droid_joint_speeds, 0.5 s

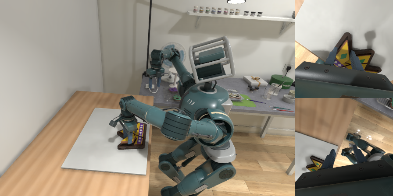R joints 145 61 -107 126 -51 100 -56, 290 -235 173, 0 0 -100, -87 -50 0, 54. L joints 128 35 -123 105 -63 75 86, 437 158 59, 0 0 -100, 48 -88 0, 40. Torso joints 266. Base. Camera 383 867 695, -4 -87 -49, -100 2 6

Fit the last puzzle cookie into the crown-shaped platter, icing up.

[0.00, 0.00, 0.00, 0.00, 0.00, 0.00, 0.00, 0.51, -0.03, 0.00, -0.02, 0.02, -0.04, -0.04, 0.02, 0.67, 0.000, 0.000, 0.000, 0.000]
